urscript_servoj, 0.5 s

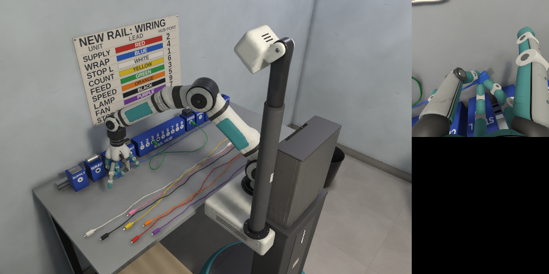R joints -29 35 85 9 58 6, 581 325 54, -4 13 -99, 95 31 0, 13, tips 0 -15 147, 98 -32 141, 8 12 147, -8 12 145, -95 -31 143. Torso joints 543. Base. Camera -408 812 969, 57 -60 -57, -72 -69 1
servoj([-0.4997, 0.6132, 1.4901, 0.1635, 1.0114, 0.0986])
rq_move(235)
set_thumb([0.000, -0.015, 0.147])
set_index([0.098, -0.032, 0.141])
set_middle([0.008, 0.012, 0.147])
set_ring([-0.008, 0.012, 0.145])
set_little([-0.095, -0.031, 0.143])
set_torso([0.543])
set_base([0.000, 0.000, 0.0000])

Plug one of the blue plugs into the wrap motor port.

servoj([-0.5215, 0.5495, 1.5153, 0.1304, 0.9944, 0.3384])
rq_move(255)
set_thumb([0.000, -0.004, 0.141])
set_index([0.092, -0.030, 0.144])
set_middle([0.005, 0.004, 0.143])
set_ring([-0.005, 0.006, 0.142])
set_little([-0.091, -0.030, 0.145])
set_base([0.000, 0.000, 0.0001])
